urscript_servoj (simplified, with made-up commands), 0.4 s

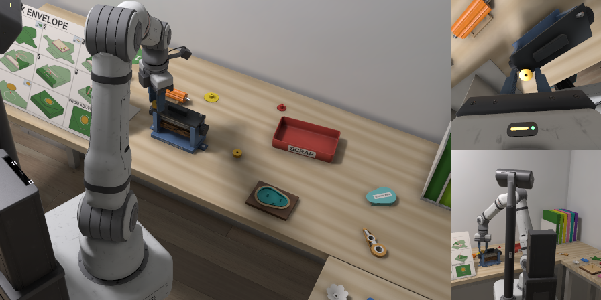R joints -39 14 115 0 50 -132, 405 282 118, 0 0 -100, -16 -99 0, 35. Torso joints 401. Base. Camera -347 -748 1205, 50 50 -70, 74 -67 6
servoj([-0.6844, 0.2511, 2.0130, 0.0031, 0.8761, -2.2986])
rq_move(174)
set_torso([0.401])
set_base([0.000, 0.000, 0.0000])

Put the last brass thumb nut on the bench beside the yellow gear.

servoj([-0.6853, 0.2510, 2.0142, 0.0010, 0.8729, -1.4231])
set_base([0.000, 0.000, 0.0004])
